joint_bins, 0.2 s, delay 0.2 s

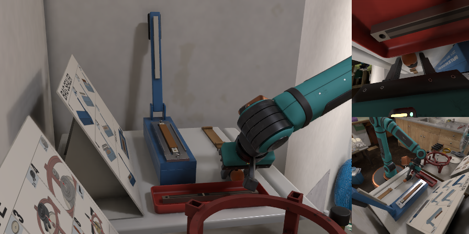R joints 3 -5 121 -41 75 113, 542 -170 17, -12 -63 -77, 98 -19 1, 47. Camera 975 570 429, -33 -89 -31, -94 34 2

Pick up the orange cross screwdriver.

128 128 128 128 128 128 94
